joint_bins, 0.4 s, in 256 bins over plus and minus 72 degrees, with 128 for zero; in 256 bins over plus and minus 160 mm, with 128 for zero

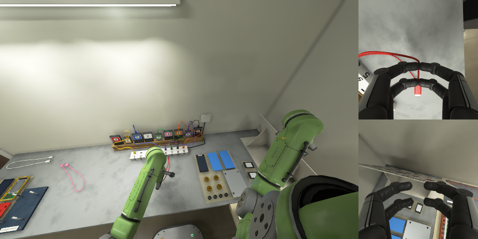R joints 46 -22 82 77 117 125 -114, 356 -593 332, 16 -62 -77, -97 -26 0, 20, tips 19 -18 131, 18 18 130, -18 18 130, -18 -18 131. L joints -27 -40 79 63 43 -131 51, 380 68 78, 0 8 -100, -92 38 3, 0, tips 18 8 131, 18 -6 131, -18 -7 130, -18 8 130. Torso joints 799. Base. Camera 113 -14 800, 71 -11 -69, -15 -99 0

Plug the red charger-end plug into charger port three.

128 128 128 128 128 128 128 42 128 128 128 128 128 128 128 128 128 128 128 128 126 136 126 126 128 116 90 1 128 126 126 128 130 126 128 130 126 128 126 126 128 128 128 128
